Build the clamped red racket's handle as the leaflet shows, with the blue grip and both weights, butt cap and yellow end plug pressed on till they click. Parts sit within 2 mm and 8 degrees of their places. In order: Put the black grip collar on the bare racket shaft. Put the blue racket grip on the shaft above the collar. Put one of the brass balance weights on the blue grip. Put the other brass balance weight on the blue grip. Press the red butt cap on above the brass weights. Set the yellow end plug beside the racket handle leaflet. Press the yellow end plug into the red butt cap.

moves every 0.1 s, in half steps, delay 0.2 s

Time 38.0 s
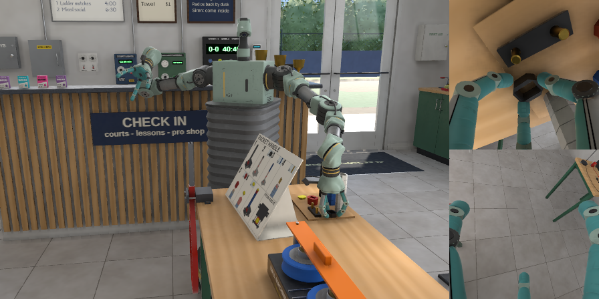C514 R393538698473559424408507538142t500418647i571541647m429541647e391547794 L596642572508599507482495598038t500528647i521488647m476485647e606559634

Li496503500
Li496503500
Lt500499500i499501500m502501500
Lt500495499i496502498m506504498
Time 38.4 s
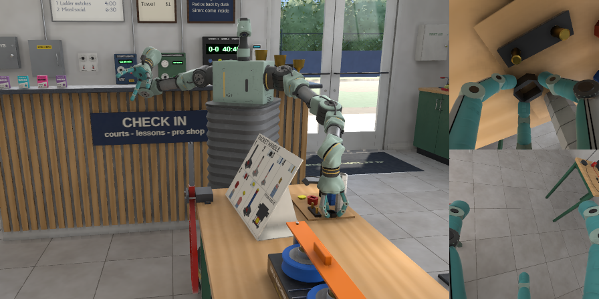C514 R393538698473559424408507538142t500418647i571541647m429541647e391547794 L596642572508599507482495598036t500529647i517490647m475486647e606559634

Li495503497m508504497
L500492502t500494498i494503497m508504497
L500466502
L500432502
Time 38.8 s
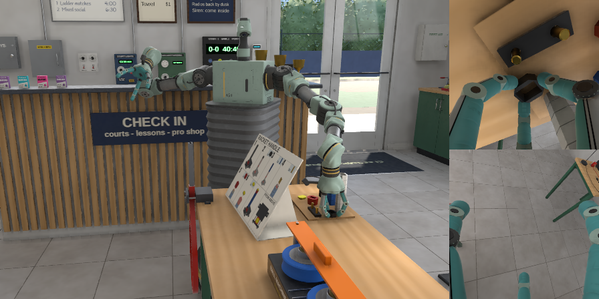C514 R393538698473559424408507538142t500418647i571541647m429541647e391547794 L596642572508599507482495598033t500528647i516491646m476486647e606559634

L500394504496500500500i494503497
L498368506494500498500
L492350508488500498500m507505497
L482344512482500498500t500494498i493504497m508505497
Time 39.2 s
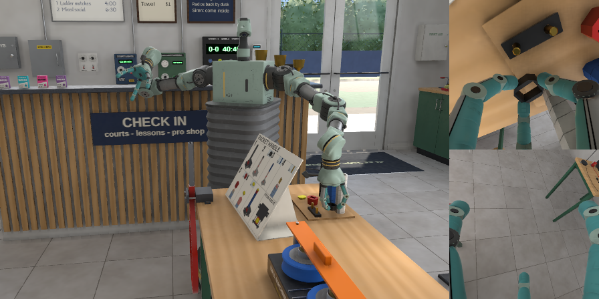C514 R393538698473559424408507538142t500418647i571541647m429541647e391547794 L596632572508600506482496598033t500528646i516491646m477486647e610556634

L468344518476502496500t500493498i492504497m509506497
L454348524474502496500
L438356530472502498500
L426364534472502500500
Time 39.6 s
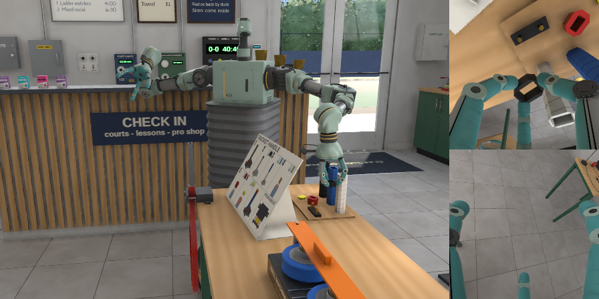C514 R393538698473559424408507538142t500418647i571541647m429541647e391547794 L593609573509599496482505598032t500527646i515491646m477486647e620545637

L412374540472502502500
L400384544472502504500
L388396548474502506500
L380408550478502508500
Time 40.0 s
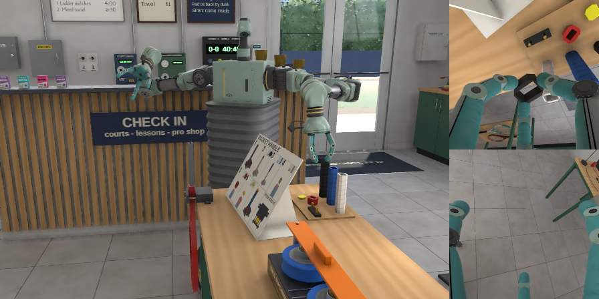C514 R393538698473559424408507538142t500418647i571541647m429541647e391547794 L582589578509598481483520597032t500527646i515491646m476486647e626537639

L374418552482504510500
L370428552486504512500
L366438554490504512500
L362446554496502514500
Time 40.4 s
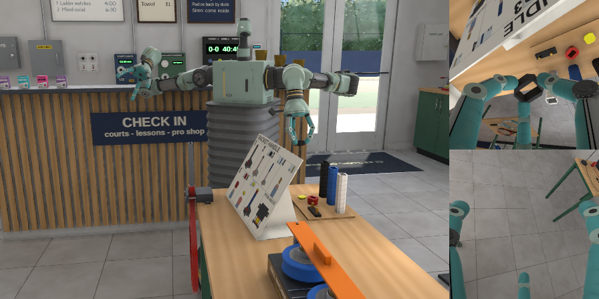C514 R393538698473559424408507538142t500418647i571541647m429541647e391547794 L566577584506595470483530594032t500527646i515491646m476486647e622531637

L360456556500502514500
L358462556506504514500
L356470558510504512500
L354476558516504510500
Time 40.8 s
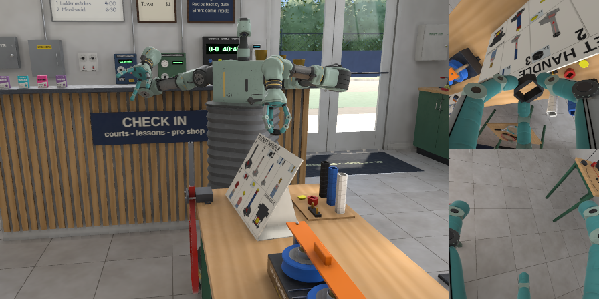C514 R393538698473559424408507538142t500418647i571541647m429541647e391547794 L542568592498594467483532593032t500527646i515491646m476486647e612526631

L354482556518502506500
L352488556522502504500e360478470
L352494556524502500500
L352500556526502498500
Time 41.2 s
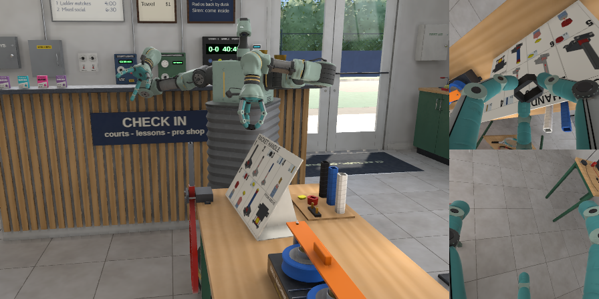C514 R393538698473559424408507538142t500418647i571541647m429541647e391547794 L520565601494596474483524595032t500527646i515491646m476486647e595520625

L354508556528500494500
L354514554528500490500
L354520554528500488500e324504518
L356526554524502486500
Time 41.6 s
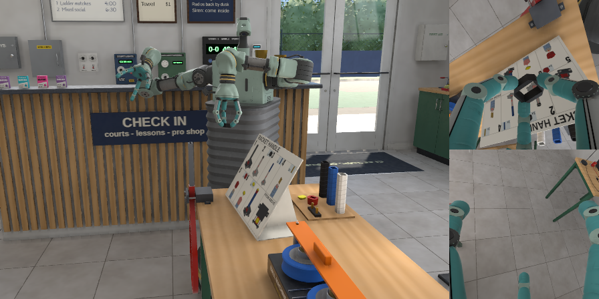C514 R393538698473559424408507538142t500418647i571541647m429541647e391547795 L498565609495599488484511598032t500527646i515491646m476486647e573517622

L366538552522502486500
L380546548518502486500
L408558536514500488500
L436562526
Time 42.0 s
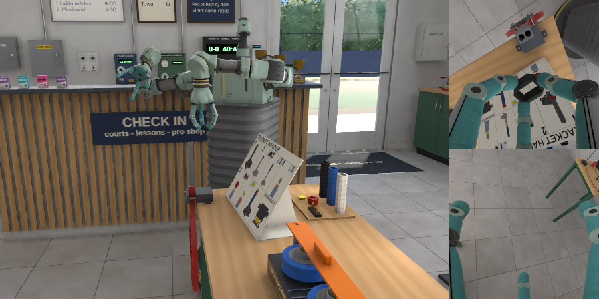C514 R393538698473559424408507538142t500418647i571541647m429541647e391547794 L476570617503600501485499599032t500527646i515491646m476486647e547517626

L466548516504500496500
hold
Lm510505496
hold
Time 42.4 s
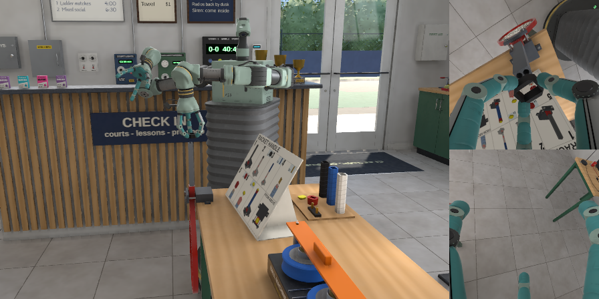C514 R393538698473559424408507538142t500418647i571541647m429541647e391547794 L465578622508599506485495599032t500527646i515491646m476486647e531522631

hold
hold
L498498500500508502500
L496500500498516504500t500494498i494504497m508505497
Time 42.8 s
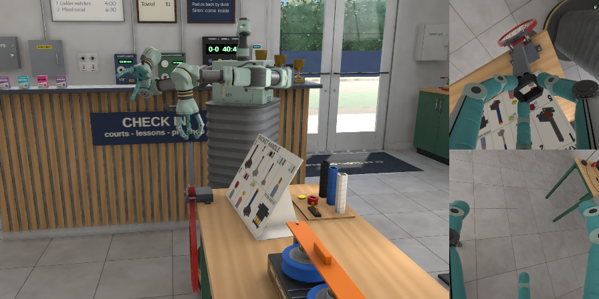C514 R393538698473559424408507538142t500418647i571541647m429541647e391547794 L465579622508599506485495599032t500527646i515491647m477486647e530523632

L494500500498522504500t500495498i494503497
L494502500498524506500i495503497m507504497
L496510500498518504500
L500522500t500495499m507504498
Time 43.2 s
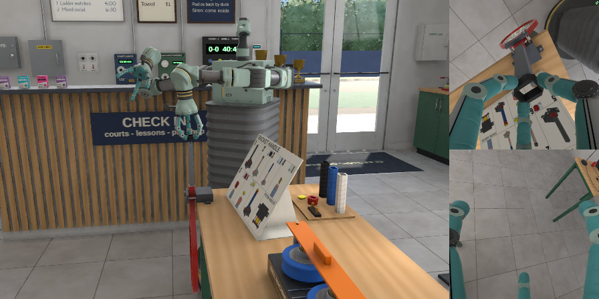C514 R393538698473559424408507538142t500418647i571541647m429541647e391547794 L464580621507600505492495600032t500527646i516491647m477486647e530524632

L502532500
L504536502m506504498
L504536502i495502498
L504536502
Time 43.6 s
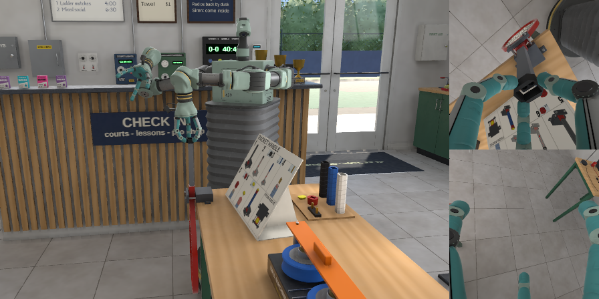C514 R393538698473559424408507538142t500418647i571541647m429541647e391547794 L463583621506600504498496600033t500527647i516491646m477486647e530526632

L502536502
L502534504e494536504
L504524508
L508514514
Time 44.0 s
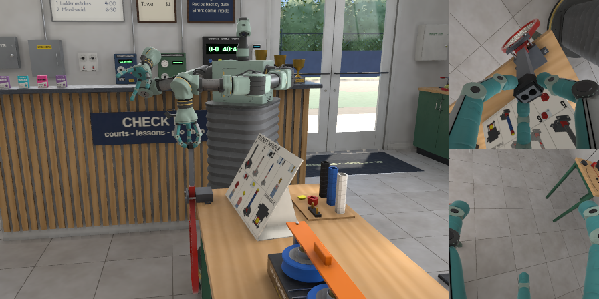C514 R393538698473559424408507538142t500418647i571541647m429541647e391547794 L463589621506600504498496600033t500527647i516491646m477486647e530530632

L508504520
L510500524
L508504524492500500500t500498499m505507498
L508508522484500500500i494504498m505509498
